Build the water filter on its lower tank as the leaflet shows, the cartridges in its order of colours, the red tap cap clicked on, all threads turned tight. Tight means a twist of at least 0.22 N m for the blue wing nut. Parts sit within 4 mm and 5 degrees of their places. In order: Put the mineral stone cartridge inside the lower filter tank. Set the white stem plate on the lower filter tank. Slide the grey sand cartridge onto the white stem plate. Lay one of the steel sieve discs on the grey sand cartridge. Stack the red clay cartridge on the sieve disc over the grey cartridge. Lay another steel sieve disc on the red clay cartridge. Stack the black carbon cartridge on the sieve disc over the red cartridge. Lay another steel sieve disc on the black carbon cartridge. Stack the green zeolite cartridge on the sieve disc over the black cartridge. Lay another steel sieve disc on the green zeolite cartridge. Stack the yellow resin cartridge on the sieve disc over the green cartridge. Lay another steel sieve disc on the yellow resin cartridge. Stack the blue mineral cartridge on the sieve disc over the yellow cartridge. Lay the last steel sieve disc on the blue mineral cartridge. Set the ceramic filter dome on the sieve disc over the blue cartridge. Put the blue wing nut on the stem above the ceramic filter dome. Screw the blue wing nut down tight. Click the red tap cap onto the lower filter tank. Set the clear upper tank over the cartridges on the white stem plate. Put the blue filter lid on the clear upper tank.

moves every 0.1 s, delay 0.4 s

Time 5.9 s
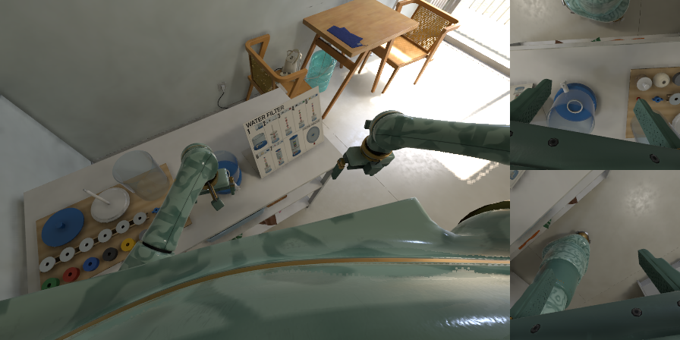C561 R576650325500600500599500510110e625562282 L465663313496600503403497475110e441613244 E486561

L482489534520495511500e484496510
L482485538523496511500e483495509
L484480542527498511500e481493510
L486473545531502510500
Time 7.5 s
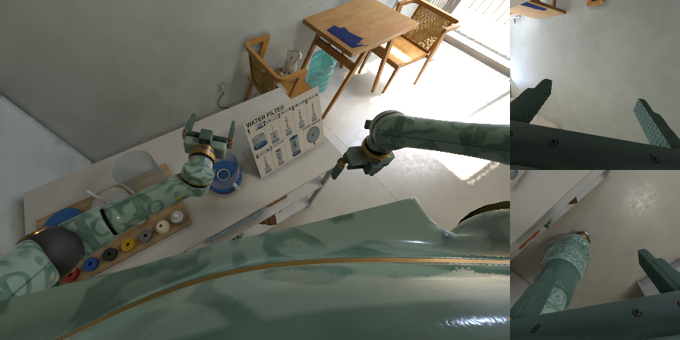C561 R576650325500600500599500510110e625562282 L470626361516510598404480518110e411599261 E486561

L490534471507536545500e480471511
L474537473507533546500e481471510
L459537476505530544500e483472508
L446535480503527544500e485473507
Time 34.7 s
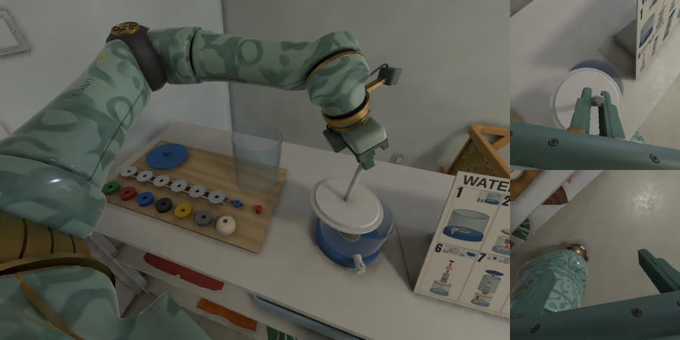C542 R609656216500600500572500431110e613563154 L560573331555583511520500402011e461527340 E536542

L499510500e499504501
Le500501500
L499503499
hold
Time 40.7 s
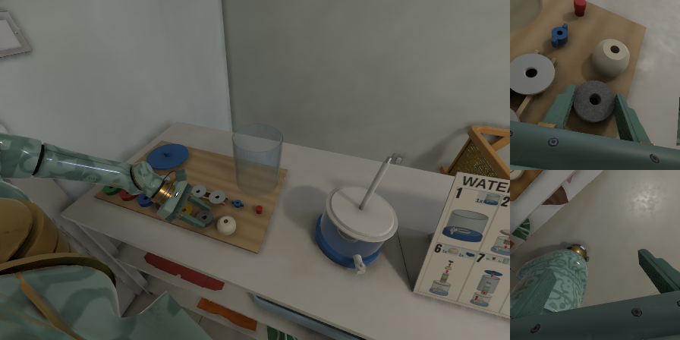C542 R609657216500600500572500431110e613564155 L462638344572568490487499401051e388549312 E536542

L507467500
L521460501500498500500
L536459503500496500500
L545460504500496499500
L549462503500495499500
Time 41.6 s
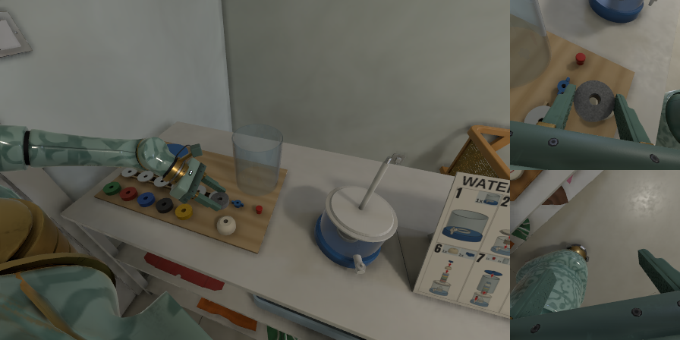C542 R609657216500600500572500431110e613564155 L478616345573569494492500400051e386547309 E536542

L548462493500494499500
L547462490500494499500
L546463487500495500500
L546463484499495500500
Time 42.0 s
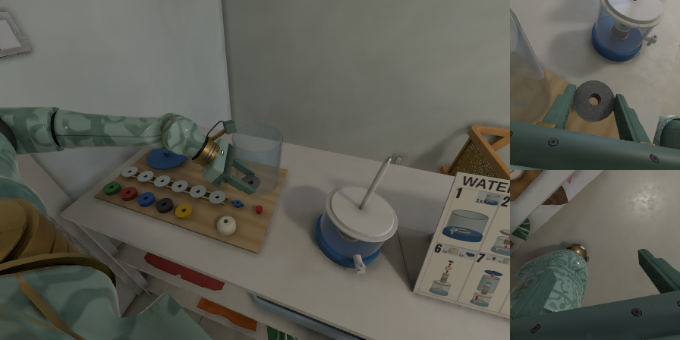C542 R609657216500600500572500431110e613564155 L500600346573569500500500400051e394547319 E536542

L546463481499494499500
L544464479500494499500
L543464478500495500500
L542464479500495500500e549475512
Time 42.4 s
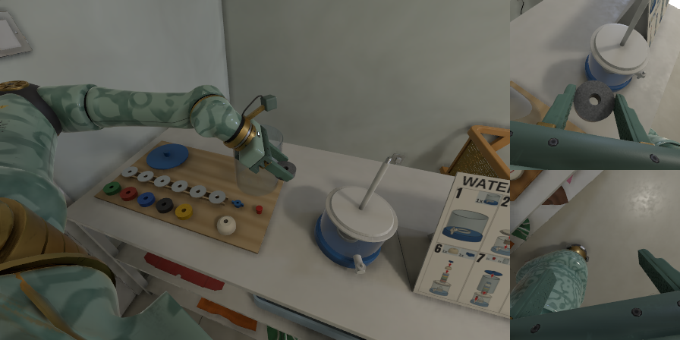C542 R609657216500600500572500431110e613564155 L521584341572569506508500400051e407544330 E536542

L537468481500496500500
L529476485500497500500
L516486491500498499500
L505495497
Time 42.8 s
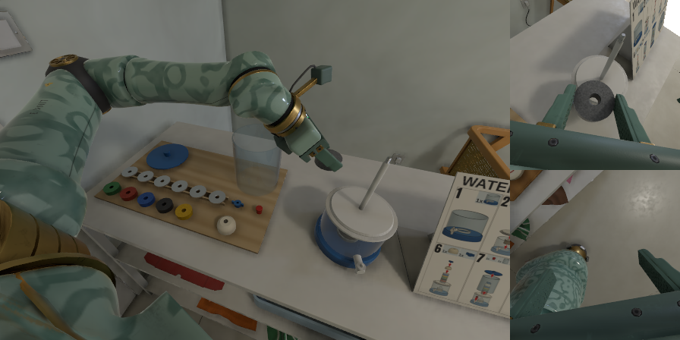C542 R609657216500600500572500431110e613564155 L543566331572569512517500401051e434534340 E536542

hold
hold
L509500502
L519500504
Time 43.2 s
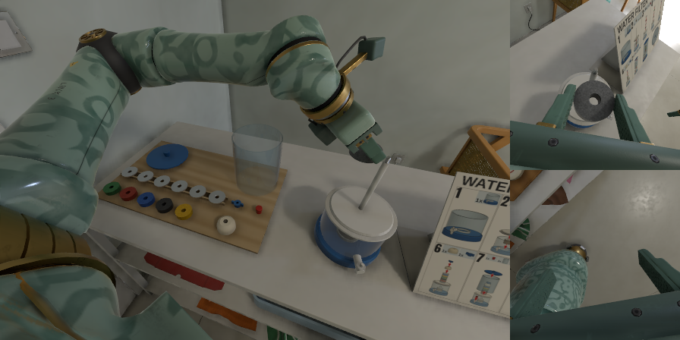C542 R609657216500600500572500431110e613564155 L551559327571568514520500402051e443529341 E536542

L524500505501500500500
L524499505
L521499505
L517501504
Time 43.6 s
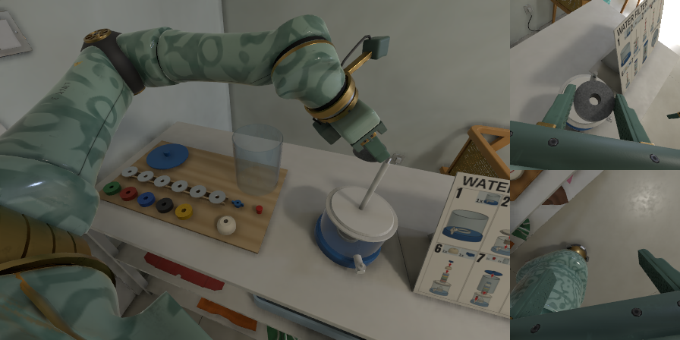C542 R609657216500600500572500431110e613564155 L554559328572568514520499402051e445529341 E536542

L511505502
L505508501
L501510500
L500512500
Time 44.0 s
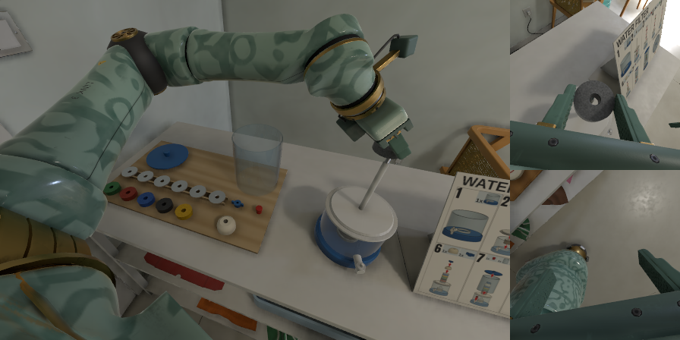C542 R609657216500600500572500431110e613564155 L564560330571568515520500402051e454528341 E536542

L499513500
L499516500
L499522500e500508501
L500530499
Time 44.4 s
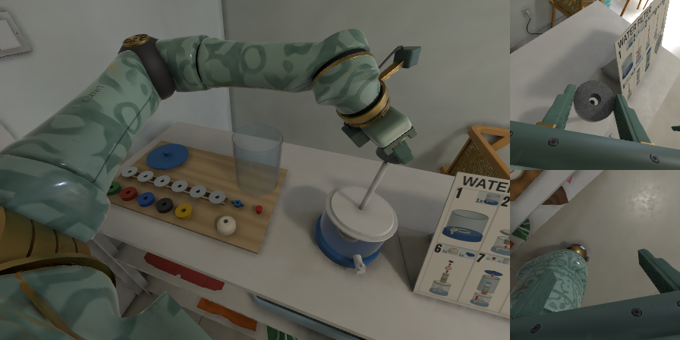C542 R609657216500600500572500431110e613564155 L566564331572568515520500402051e458530341 E536542

L499537499
L499541500
L499543500
L500543499
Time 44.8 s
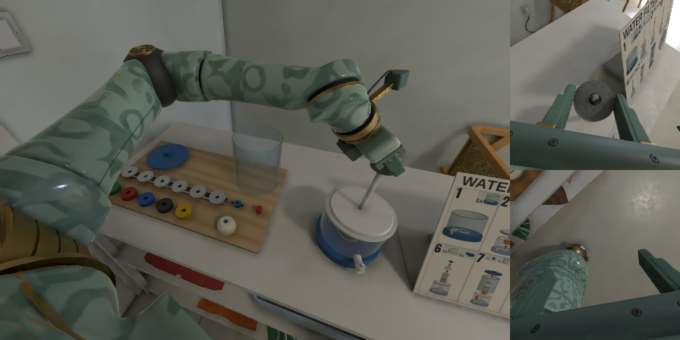C542 R609657216500600500572500431110e613564155 L566573331571568515520500402051e457534341 E536542

L500540499
L499533500e501519499
L499524500e500513499
L499515499e500509499
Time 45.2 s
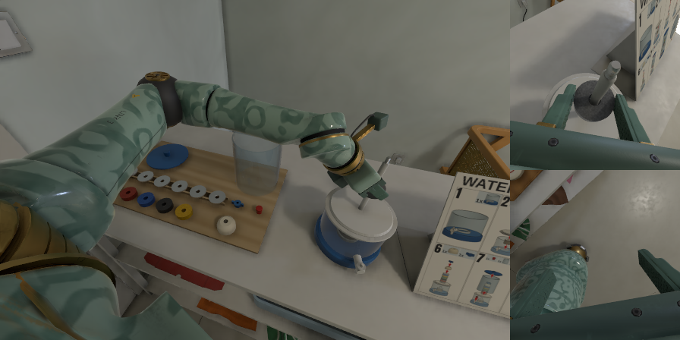C542 R609657216500600500572500431110e613564155 L566593331571568515520500402051e458547342 E536542

L499506499e500504500
Le500501500
hold
hold
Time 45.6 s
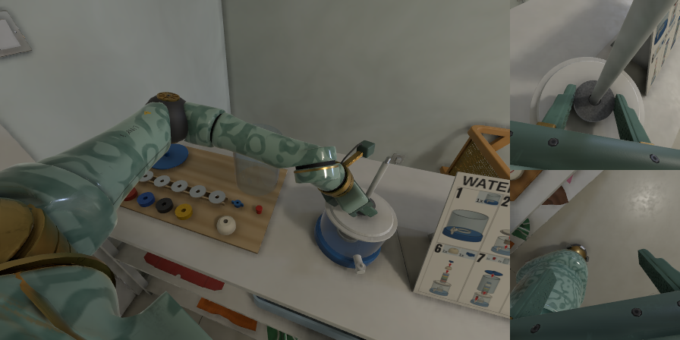C542 R609657216500600500572500431110e613564155 L566604331571568515520500402051e459554341 E536542

L500500500500500499514
hold
L500500500500500500500
L500499500
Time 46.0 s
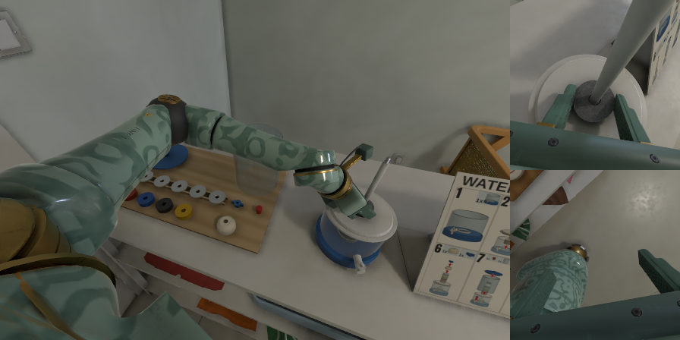C542 R609657216500600500572500431110e613564155 L566605331571568515520500402051e459554341 E536542

L497497499
L485488498
L472480498
L457486503500500502500
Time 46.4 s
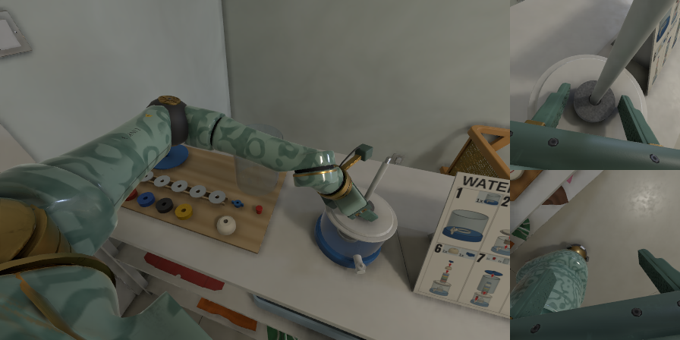C542 R609657216500600500572500431110e613564155 L566605331572568515520500402065e458554341 E536542

L447497510499499503500e449489498
L443509516499499504500e444492494
L441515520499499504500
L439518521499499504500
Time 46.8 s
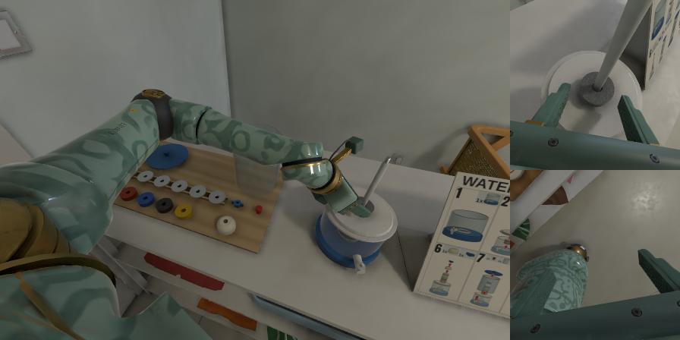C542 R609657216500600500572500431110e613564155 L554599331571569515520501402065e447551342 E536542

L439519521499499504500
L439519521499499504500
L440518521499498504500
L440518521499498505500
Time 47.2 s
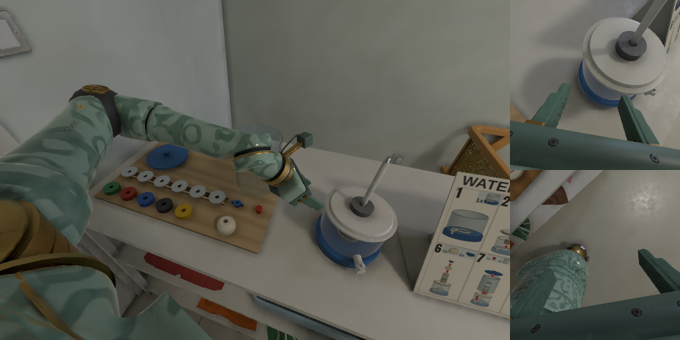C542 R609657216500600500572500431110e613563155 L532603337568572516522500402065e429549339 E536542

L441518521499498505500
L441518521499499504500
L441518521499499504500
L440518521499499504500
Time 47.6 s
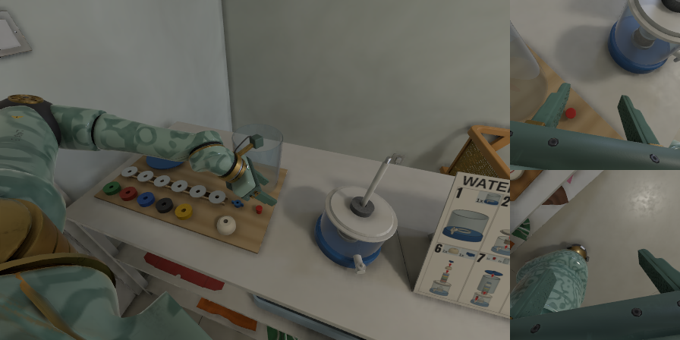C542 R609657216500600500572500431110e613563155 L506611347563576516524500403065e406549329 E536542

L444516520499499504500
L453514516499499504500
L464511512500499503500
Re500500500 L480506507e496503494
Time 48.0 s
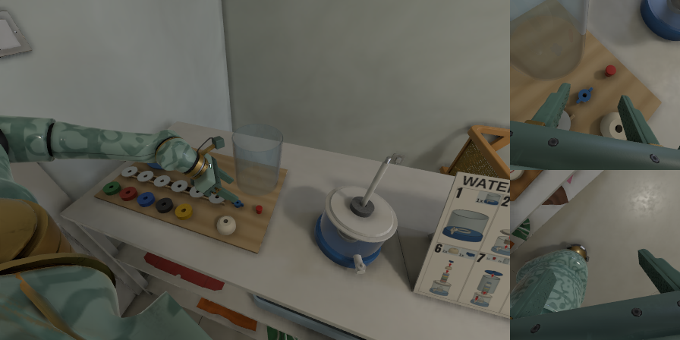C542 R609657216500600500572500431110e613563155 L480619356558580516526500404065e392548316 E536542

L494501502500500501500
L500499500
hold
hold
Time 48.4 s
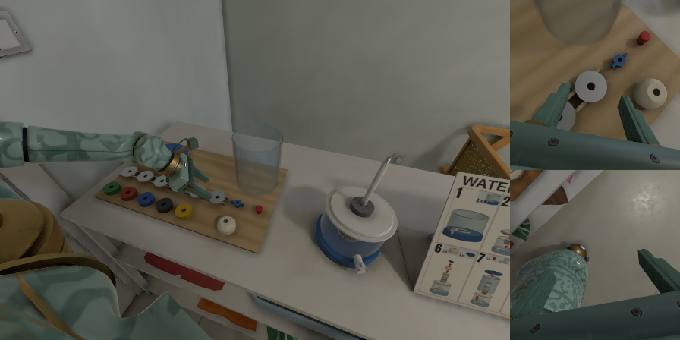C542 R609657216500600500572500431110e613563155 L462625362555582516528500404065e386546309 E536542

hold
L506509502
L511518503
L512520503
L511517503
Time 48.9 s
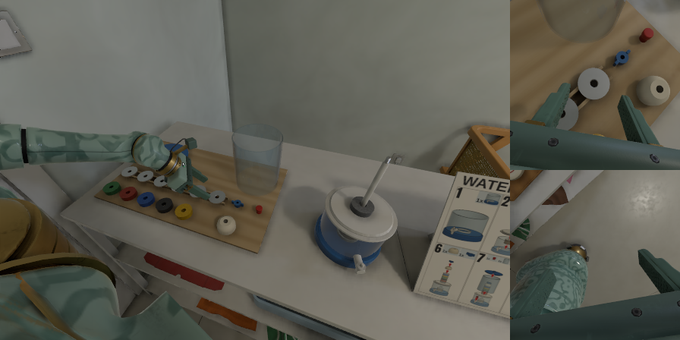C542 R609657216500600500572500431110e613563155 L461625362554582516528500404065e386547309 E536542

L510515503
L509513502
L505508501
L501502501500500500500
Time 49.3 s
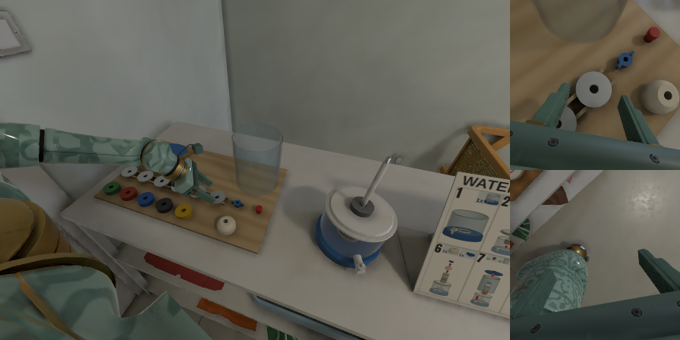C542 R609657216500600500572500431110e613563155 L465631363554582516528500404065e389548313 E536542

L500499500
hold
L500499500500500500460
L500499500500500500460
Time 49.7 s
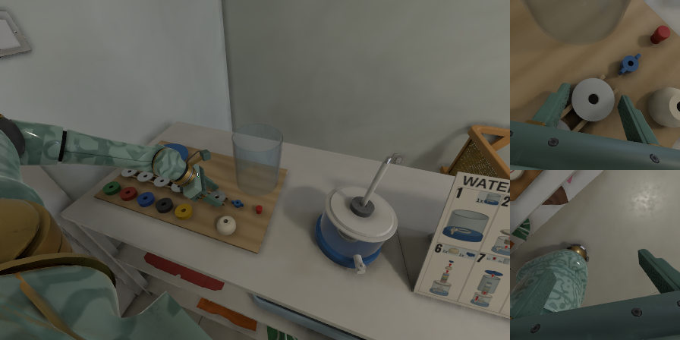C542 R609657216500600500572500431110e613563155 L469637364554582516528500404065e394549318 E536542

L500499500500500500460
L500500500500500500490
L500497500500500500490
L502482498500500500490
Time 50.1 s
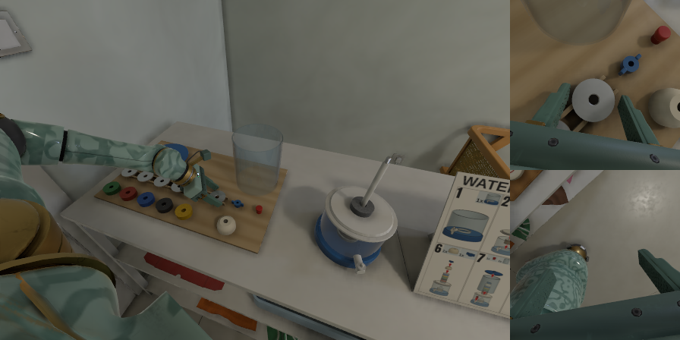C542 R609657216500600500572500431110e613563155 L469637364554583516528500404060e394549318 E536542

L507466496
L520460491
L533460486500501500500
L542461483
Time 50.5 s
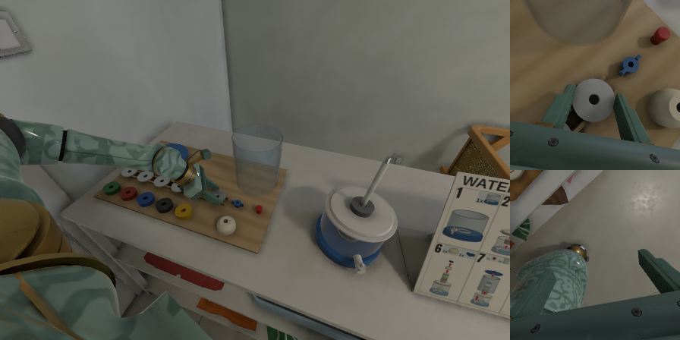C542 R609657216500600500572500431110e613563155 L469635364554583516528500404052e394549318 E536542

L545464481499501500500
L547464479500502500500
L546464480e524492522
L546464480500501499500e527487523
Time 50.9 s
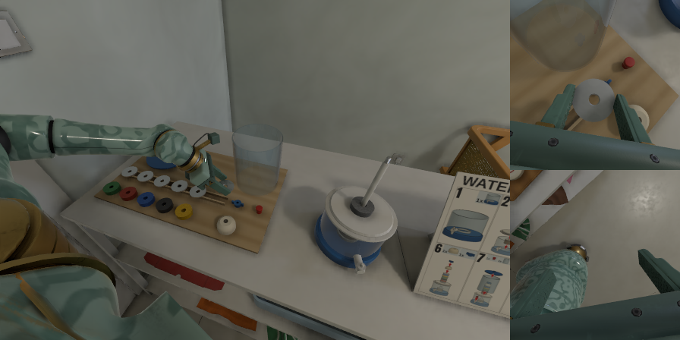C542 R609657216500600500572500431110e613563155 L482616359554583516527500404052e393547317 E536542

L546463480500501499500e534486524
L547463480500502500500
L547464480
L547464479
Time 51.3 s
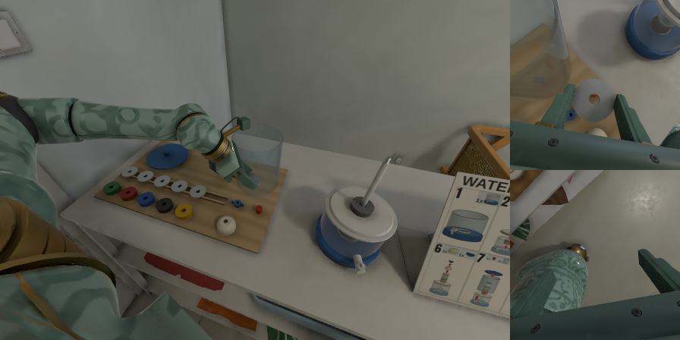C542 R609657216500600500572500431110e613564155 L502601350554583515525500403052e403544327 E536542

L545464480500501499500
L546463480500502499500
L545464480
L546464480500502500500e549474504
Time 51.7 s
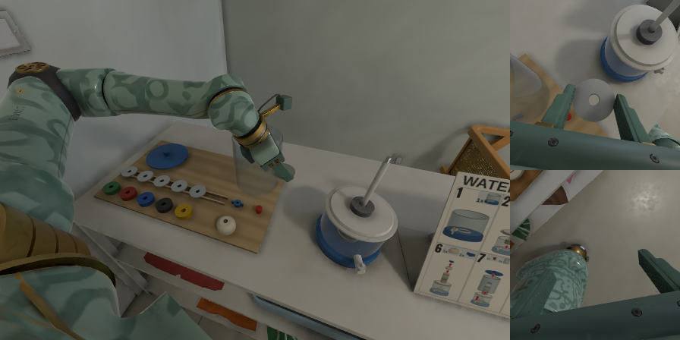C542 R609657216500600500572500431110e613563155 L523585342554583514524500403052e421537336 E536542

L543466481
L536471484
L525479489500501499500
L513488494
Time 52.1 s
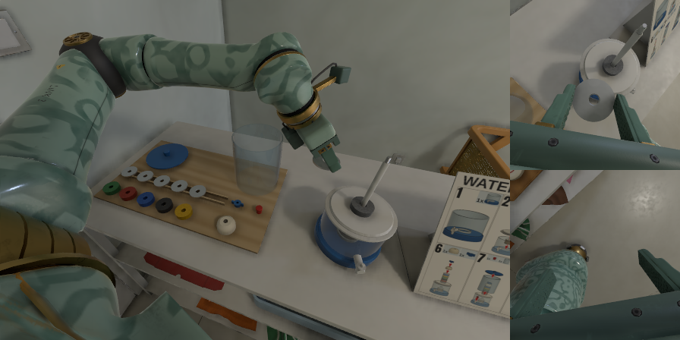C542 R609657216500600500572500431110e613563155 L540571334555583512522500402052e437530340 E536542

hold
L500499500
hold
L502500500
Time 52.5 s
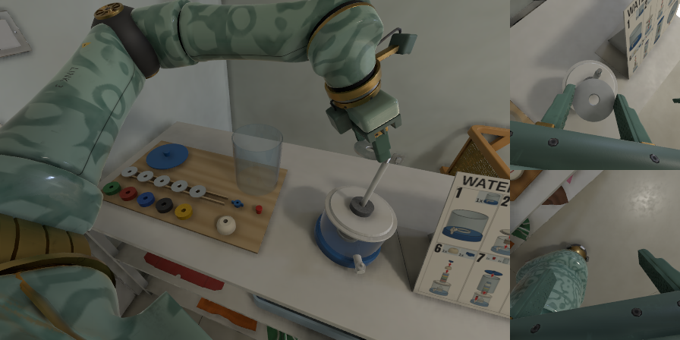C542 R609657216500600500572500431110e613564155 L554560328555583511520500402052e454521339 E536542

L510501502
L520502504
L523503505
L521504505
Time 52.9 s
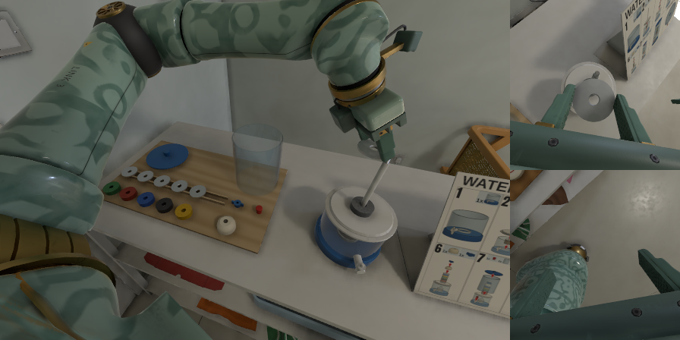C542 R609657216500600500572500431110e613563155 L555560328555582511520500402052e455521339 E536542

L513506503
L506509501
L502512500
L500514500
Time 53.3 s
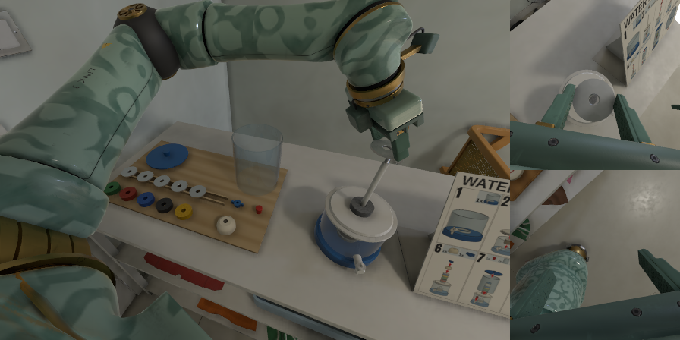C542 R609657216500600500572500431110e613563155 L563561330555583511520500402052e461521338 E536542

L500515500
L499518499
L499527499
L499536500
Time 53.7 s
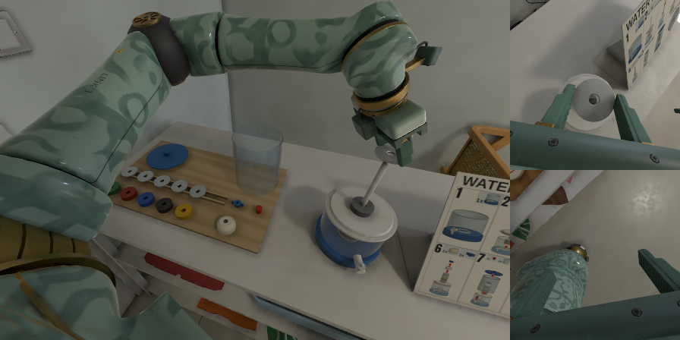C542 R609657216500600500572500431110e613563155 L566565331555583511520500402052e465524338 E536542

L500544500
L500545500
L499545499e502521502
L499539499
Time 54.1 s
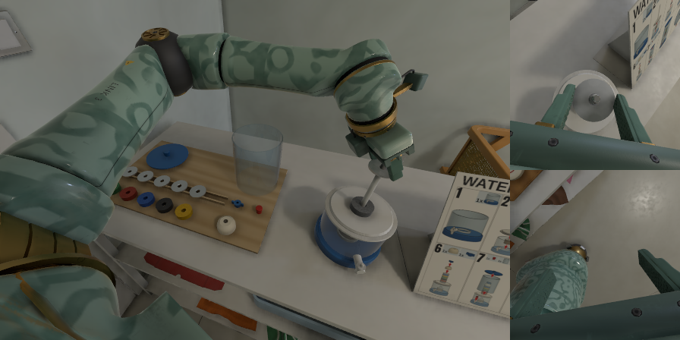C542 R609657216500600500572500431110e613563155 L566578331555583511520500402052e465531340 E536542

L499529499
L499517500
L500508500
hold
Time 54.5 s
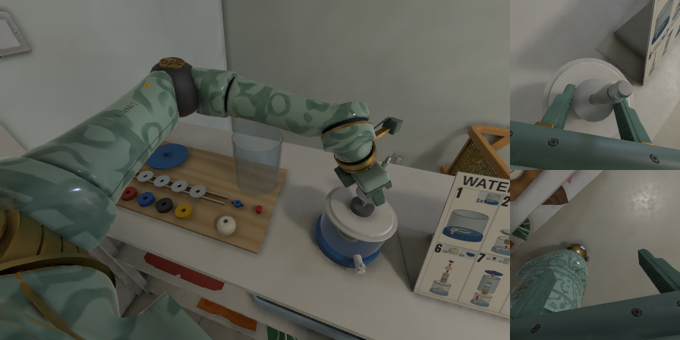C542 R609657216500600500572500431110e613563155 L566598331555583511520500402052e466540341 E536542

hold
L499500500500500500510
L499500500500500500509
hold
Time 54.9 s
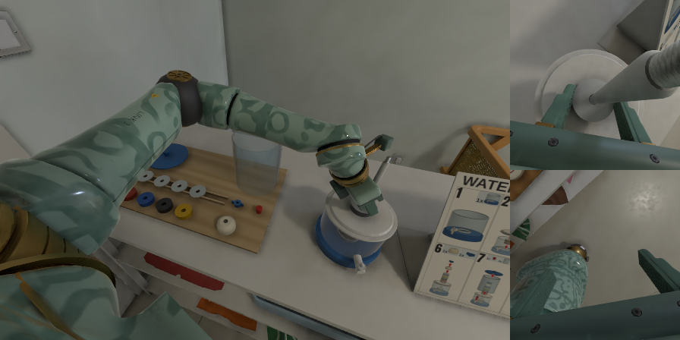C542 R609657216500600500572500431110e613563155 L566602331555583511520500402052e467543341 E536542

hold
L498496499
L488485498
L476475499
L460479506500498500500
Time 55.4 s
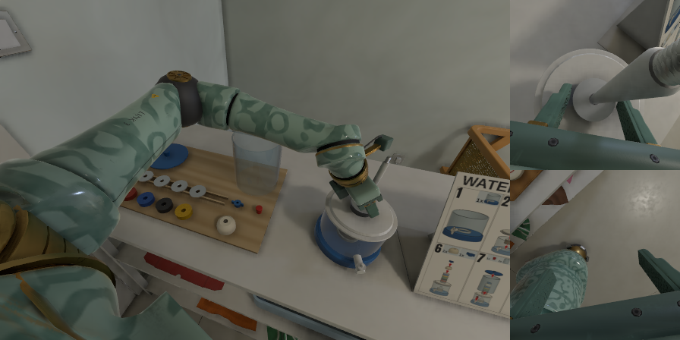C542 R609657216500600500572500431110e613563155 L566603331555583511520500402061e467543341 E536542

L448492513500495500500
L441503518500494500500
L438510521500494501500e438504494
L437513522500494501500e435505489
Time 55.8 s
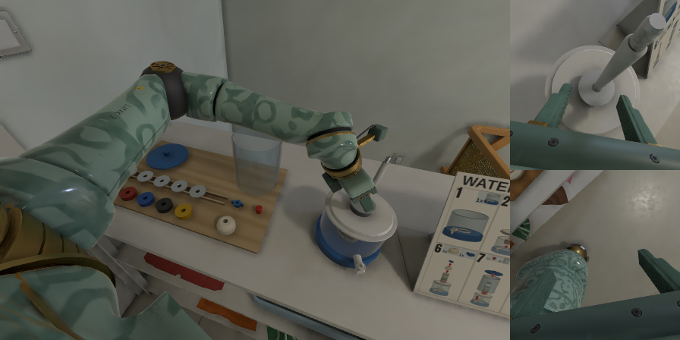C542 R609657216500600500572500431110e613563155 L556595331555582512521500402061e456539342 E536542

L437513522500494500500e437508482
L437514523499494500500e437508476
L438512523500494501500
L438513522500494501500
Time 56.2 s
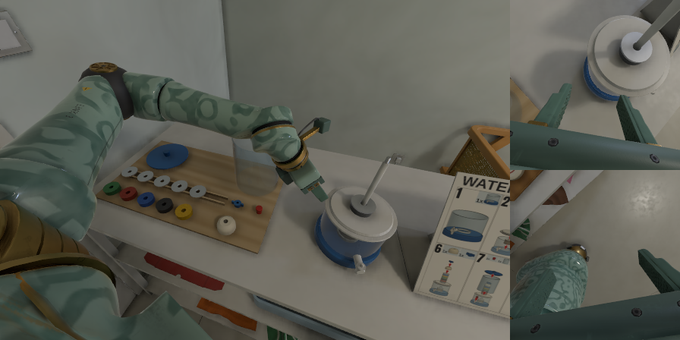C542 R609657216500600500572500431110e613564155 L533597339554582517529501404061e437540341 E536542

L437513520500494501500
L437513519500494500500
L437512517500494500500
L436513515500493501500e466505457
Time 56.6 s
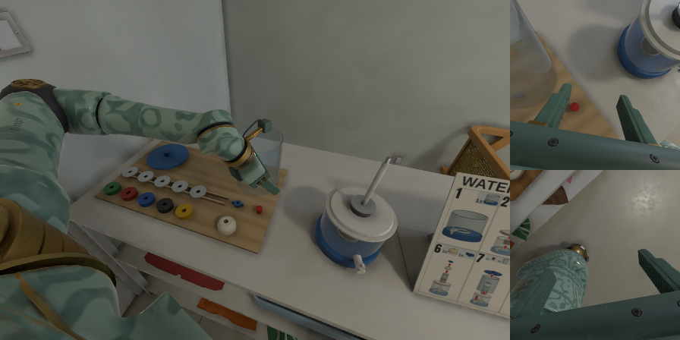C542 R609657216500600500572500431110e613564155 L506603348553582521537500407061e410544332 E536542

L436513514500493501500e470505458
L437512512500494500500e475504458
L436512509500494500500e480503460
L435513507500494501500e484501463
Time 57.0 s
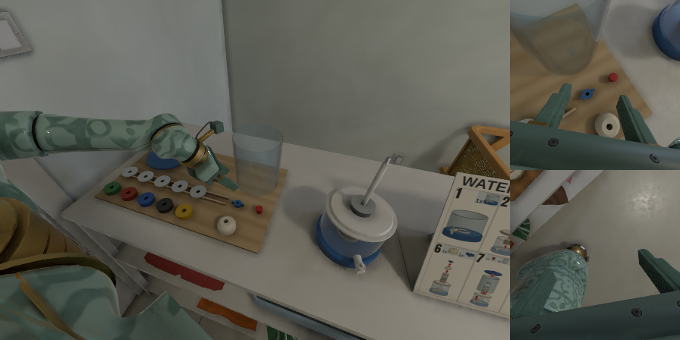C542 R609657216500600500572500431110e613564155 L475609357550582527547500412061e386547309 E536542

L435513506500494501500e488501467
L436513505500494500500e491503470
L435512505500494500500e493505473
L435512504500494501500e495506477
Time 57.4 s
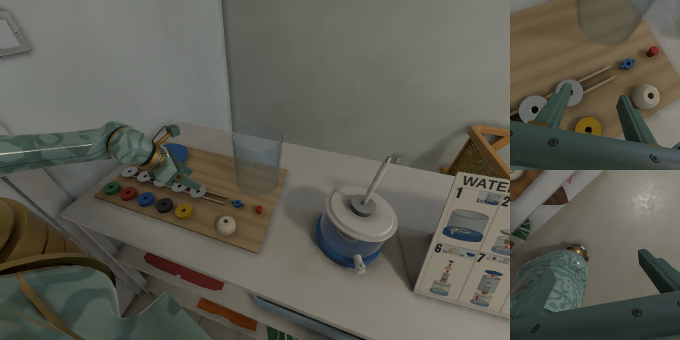C542 R609657216500600500572500431110e613564155 L451614361548582531554500416061e378548295 E536542

L435513504500494501500e497506483
L435513504500494501500e499510490
L438511504500495501500e500511495
L446510503500495501500
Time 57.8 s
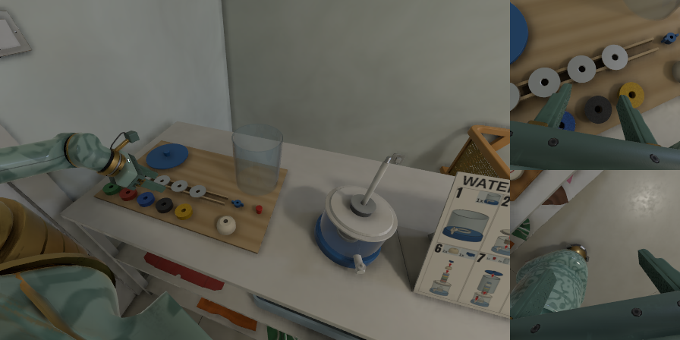C542 R609657216500600500572500431110e613564155 L422620363545582535561500421061e374549282 E536542

L458508503500496501500
L476504502
hold
hold
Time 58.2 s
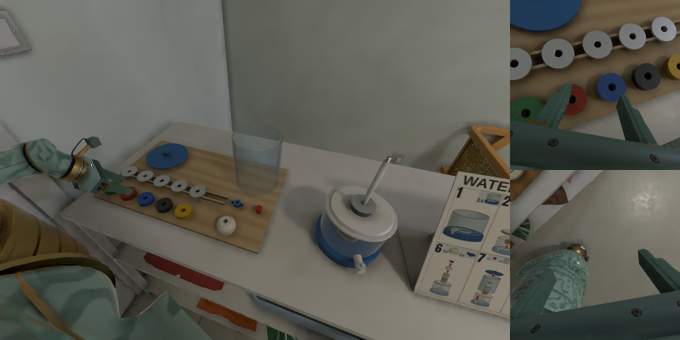C542 R609657216500600500572500431110e613563154 L395625364542582538568500426061e373553276 E536542

hold
L500500500
hold
L502505502
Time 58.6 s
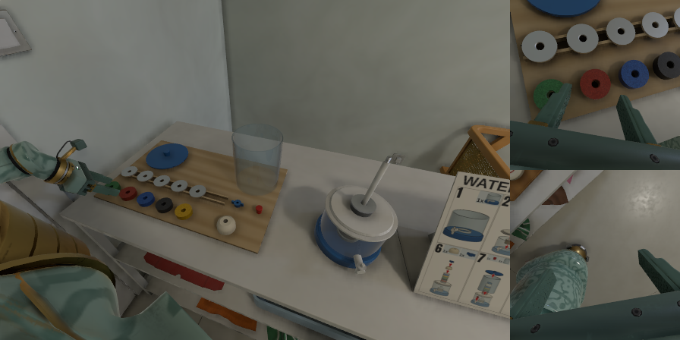C542 R609657216500600500572500431110e613563155 L386626364540583539570500428061e373554277 E536542

L506513505
L508519507500499500500
L508519507
L508517507
L507515507
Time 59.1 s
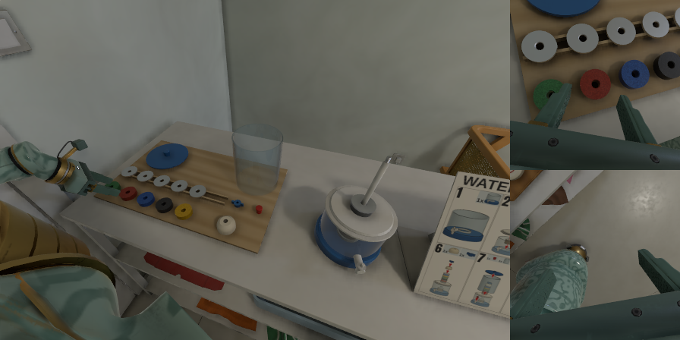C542 R609657216500600500572500431110e613563155 L387628365540583539570500428061e374555279 E536542

L505510505
L502504502
hold
hold
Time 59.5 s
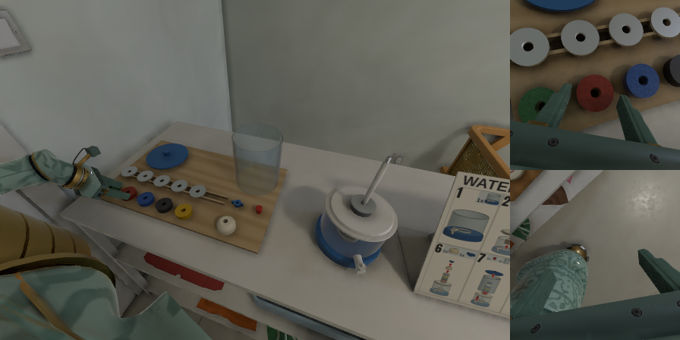C542 R609657216500600500572500431110e613563155 L390636368540583539570500429061e375558282 E536542

L500500499500500500460
L500500500500500500460
L500500500500500500460
hold
L500500499500500500460
L500500499500500500490
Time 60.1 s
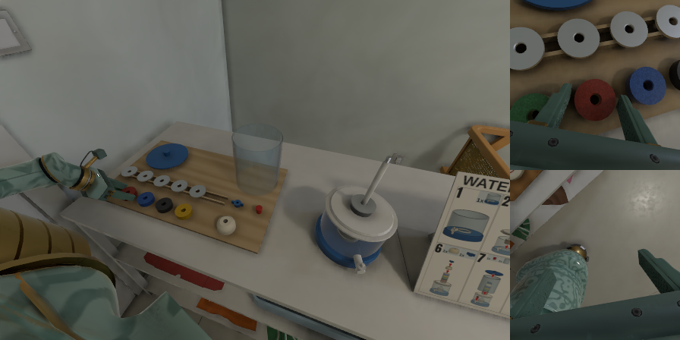C542 R609657216500600500572500431110e613563155 L392638369540583539570500429061e376559284 E536542

L500497500500500500490e500503497
L504482500500500500490
L512466499500501499500
L530463495500503500500
